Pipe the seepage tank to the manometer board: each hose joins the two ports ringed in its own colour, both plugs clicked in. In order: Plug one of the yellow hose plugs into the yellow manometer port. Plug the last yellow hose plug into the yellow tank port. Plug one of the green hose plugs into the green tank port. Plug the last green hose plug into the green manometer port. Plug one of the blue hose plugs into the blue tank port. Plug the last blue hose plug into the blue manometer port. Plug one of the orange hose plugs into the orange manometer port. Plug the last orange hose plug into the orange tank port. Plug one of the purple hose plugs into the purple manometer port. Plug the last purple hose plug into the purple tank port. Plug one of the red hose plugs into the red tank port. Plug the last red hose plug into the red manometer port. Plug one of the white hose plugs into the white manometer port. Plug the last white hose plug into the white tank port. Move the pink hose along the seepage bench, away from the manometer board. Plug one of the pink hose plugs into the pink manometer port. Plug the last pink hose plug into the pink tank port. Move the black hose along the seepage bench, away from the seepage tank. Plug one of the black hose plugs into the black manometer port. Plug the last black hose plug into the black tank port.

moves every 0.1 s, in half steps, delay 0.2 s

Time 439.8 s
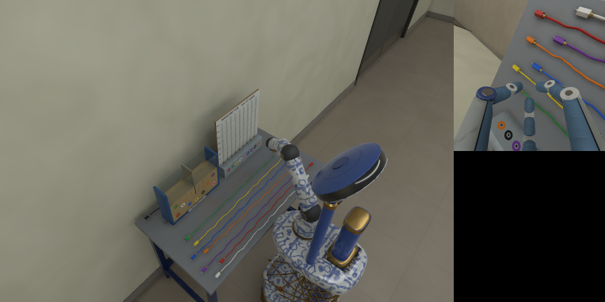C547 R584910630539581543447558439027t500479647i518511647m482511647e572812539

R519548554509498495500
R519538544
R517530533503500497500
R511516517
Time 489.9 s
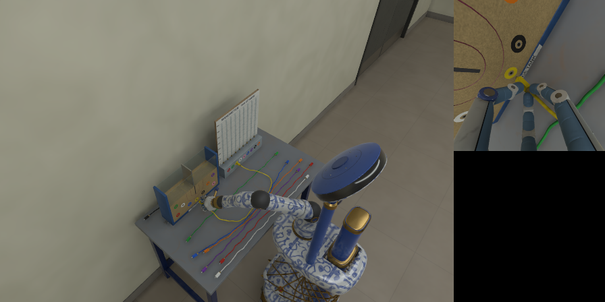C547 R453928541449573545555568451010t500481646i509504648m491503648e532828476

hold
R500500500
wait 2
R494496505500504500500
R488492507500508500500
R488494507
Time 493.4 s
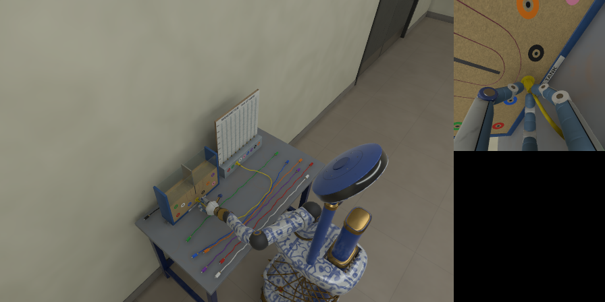C547 R448927544430530565521595478013t500481647i509507648m491507648e530868445

R490500513
R496500508
R499498506
R499498506
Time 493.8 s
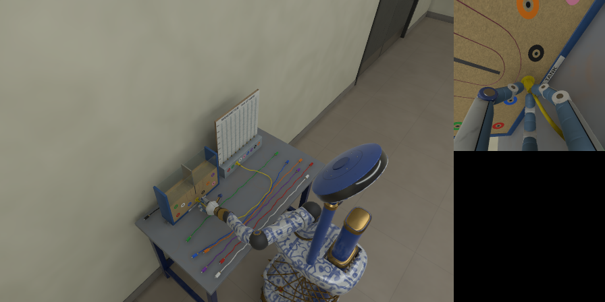C547 R448927544430530564521595478013t500481647i509507648m490507648e530868445

R499498506
hold
hold
R516492492i509503498m493503498
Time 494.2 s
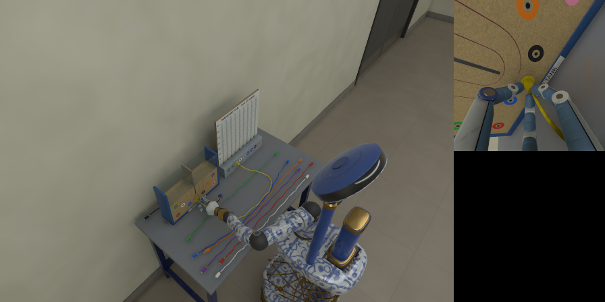C547 R448927544430529565520596478013t500481647i509507648m490507648e531869444

R532482476502500499500t500498500i513504497m489504497
R541466458502492496500i515505497m488506497
R536456449501482494500i507503500m493503500
R516470453501470489500i501501501m499501501
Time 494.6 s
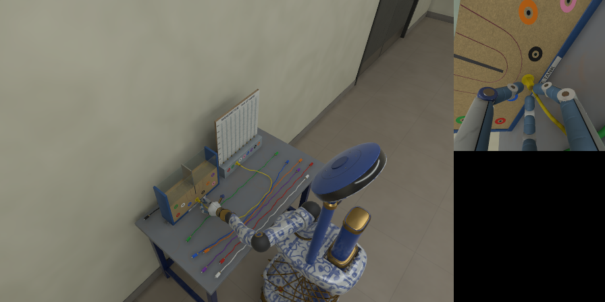C547 R453925541429530564521596479022t500480647i516509645m484509645e533867441

R497488456503458482500e497422537
R485500460503450479500i498499501
R482504460502448480500
R481502461500448479500
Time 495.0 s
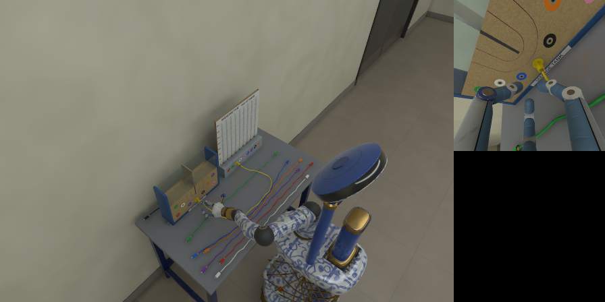C547 R454920529418538543537592490028t500479647i519511646m481511646e535848444

R481496461502448477500
R481492461500448479500
R482490460500448479500
R479490460500446482500
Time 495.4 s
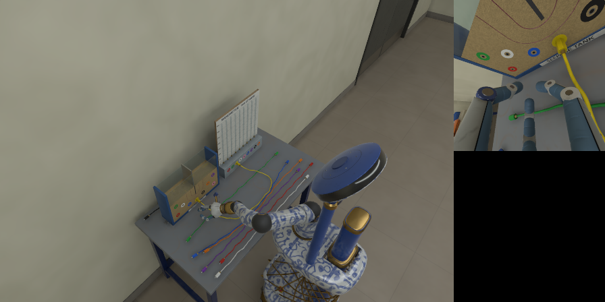C547 R450920520414550512551586507027t500479647i519510647m481511646e533839455

R478490461499446483500
R479494463499446483500
R481498464502446483500
R480506467502446483500e475528542
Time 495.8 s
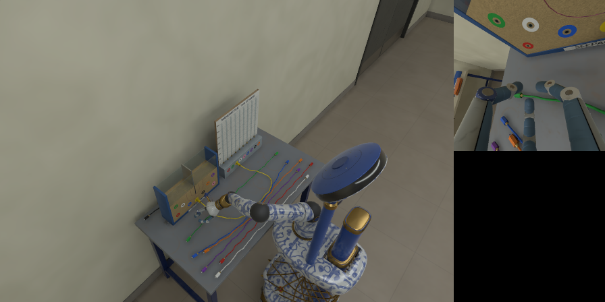C547 R446919510423561481555579528027t500479647i518510647m481511646e531835466

R480514467502448483500e471542540
R479522465500448482500
R477526467502450483500
R478528471501458486500
